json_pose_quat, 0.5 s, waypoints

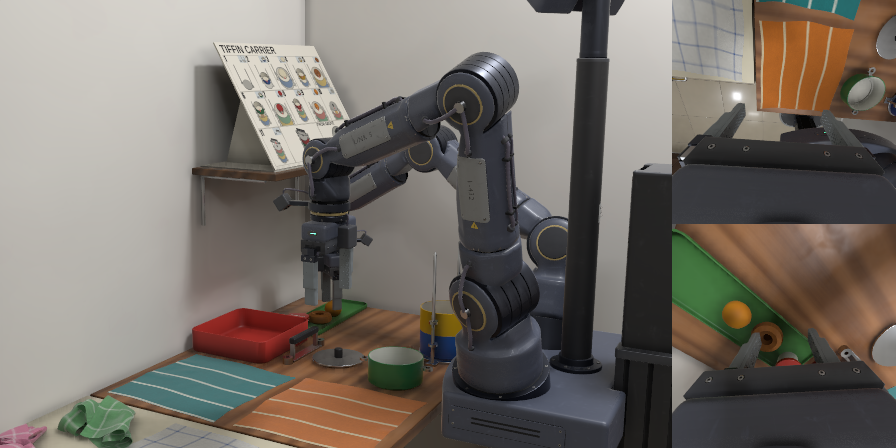R 611 -275 65, -1 0 -100, -74 67 1, 68. L 339 236 247, 0 0 -100, 0 -100 0, 110. Base. Camera -339 1480 625, 46 -87 -18, -88 -47 1
{"right": {"position": [0.611, -0.275, 0.065], "rotation": [0.005, 0.406, -0.914, -0.004], "gripper": 0.068}, "left": {"position": [0.339, 0.236, 0.247], "rotation": [0.001, 1.000, 0.000, 0.001], "gripper": 0.110}, "base": [0.000, 0.000, 0.000]}

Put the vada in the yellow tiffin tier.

{"right": {"position": [0.642, -0.281, 0.058], "rotation": [0.002, 0.377, -0.926, -0.001]}, "left": {"rotation": [0.001, 1.000, 0.000, 0.000]}}
